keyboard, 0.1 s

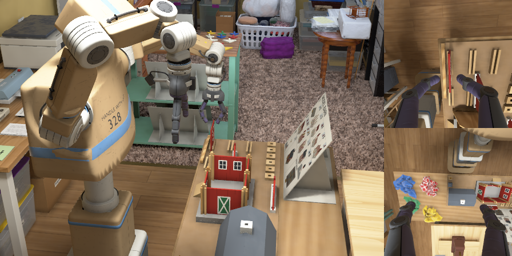R -38 646 1262, 0 100 0, 16 0 99, 126, tips 0 -74 146, 0 74 147. L 70 1041 2072, -5 100 0, 99 5 -15, 33, tips 0 26 146, 0 -24 147. Base. Camera 1181, -1 46 89, 100 1 0

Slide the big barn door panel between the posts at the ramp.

L> d1 f4 x10 thumb 0 -2 0 index 0 3 0
